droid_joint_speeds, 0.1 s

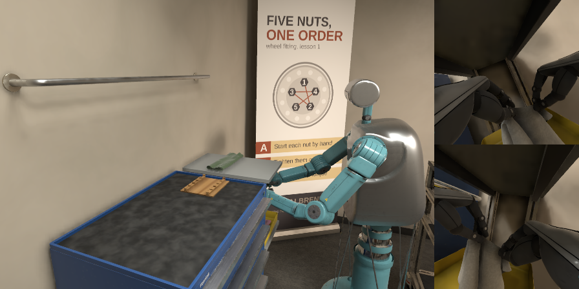R joints 51 9 -53 56 13 -8 60, 681 5 750, 34 62 -71, 90 0 43, 0, tips 11 48 122, 21 47 124, 4 57 127. L joints 38 12 -35 74 -3 -17 50, 679 71 775, 52 -42 -74, -82 0 -57, 0, tips 17 -40 125, 22 -54 126, 4 -51 126. Torso joints 234. Base. Camera 181 1424 1439, 40 -88 -24, -91 -42 -1

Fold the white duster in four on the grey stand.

[-0.32, -0.18, 0.57, 0.32, -0.69, -0.26, -0.22, 1.00, 0.000, 0.000, 0.000, 0.000, 0.000, 0.000, 0.000, 0.000, 0.000, -0.02, -0.02, 0.03, 0.00, -0.04, 0.04, -0.01, 1.00, 0.000, 0.000, 0.000, 0.000, 0.000, 0.000, 0.000, 0.000, 0.000, 0.000, 0.000, 0.000, 0.00]
